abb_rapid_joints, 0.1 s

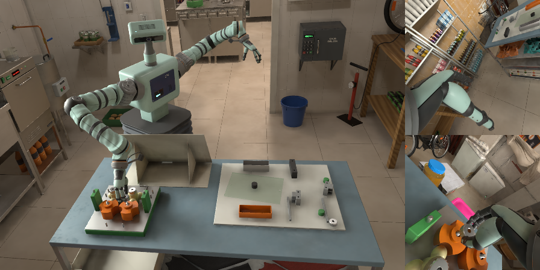R joints 59 104 -76 96 -135 66 -114, 426 -612 129, 0 0 -100, 51 -86 0, 22, tips 12 21 104, 21 57 106, 5 56 106. L joints -30 92 61 111 123 -95 46, 360 471 330, 0 0 -100, -100 0 0, 81, tips 13 10 103, 18 -89 104, 3 -89 105. Torso joints 300. Base. Camera 1337 -1146 1003, -56 64 -53, 78 62 -9
T_ROB_R: MoveAbsJ [58.8,103.5,-76.3,96.2,-134.7,65.6,-113.8], vmax, fine, tool0;
T_ROB_R: g_MoveTo 22.4;
T_ROB_R: Set_thumb [12.3,21.1,104.3];
T_ROB_R: Set_index [20.5,56.7,105.7];
T_ROB_R: Set_middle [5.5,55.6,105.6];
T_ROB_L: MoveAbsJ [-30.0,92.2,61.4,111.1,123.1,-94.8,45.7], vmax, fine, tool0;
T_ROB_L: g_MoveTo 80.6;
T_ROB_L: Set_thumb [12.7,10.3,103.3];
T_ROB_L: Set_index [17.8,-89.0,104.3];
T_ROB_L: Set_middle [3.4,-89.5,105.3];
Set_torso [300.0];
Set_base [0.0,0.0,0.0];

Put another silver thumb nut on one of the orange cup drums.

T_ROB_R: MoveAbsJ [58.5,103.3,-76.4,96.0,-135.0,65.3,-113.1], vmax, fine, tool0;
T_ROB_R: g_MoveTo 7.9;
T_ROB_R: Set_thumb [13.0,31.9,101.5];
T_ROB_R: Set_index [19.3,51.4,104.1];
T_ROB_R: Set_middle [5.3,50.7,104.0];
T_ROB_L: Set_thumb [12.7,10.2,103.3];
Set_base [-0.1,0.0,0.0];
